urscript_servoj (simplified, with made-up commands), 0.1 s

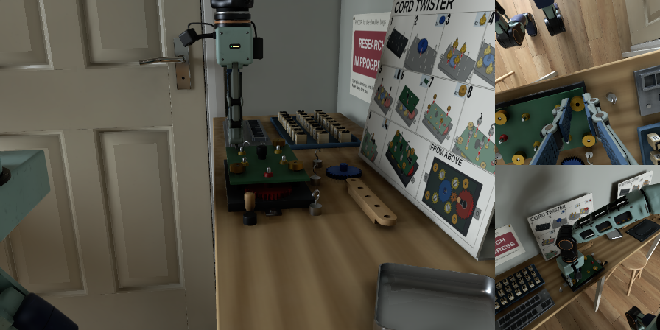R joints 20 29 57 108 -28 59 -131, 437 191 76, -1 0 -100, -1 100 0, 22. Torso joints 282. Base. Camera 401 -610 261, 7 95 -30, 100 -8 -2
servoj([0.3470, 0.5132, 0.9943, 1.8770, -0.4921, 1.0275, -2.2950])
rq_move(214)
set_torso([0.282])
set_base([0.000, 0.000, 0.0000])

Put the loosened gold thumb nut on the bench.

servoj([0.3215, 0.4753, 0.9572, 1.8518, -0.4369, 1.0470, -2.1305])
rq_move(230)
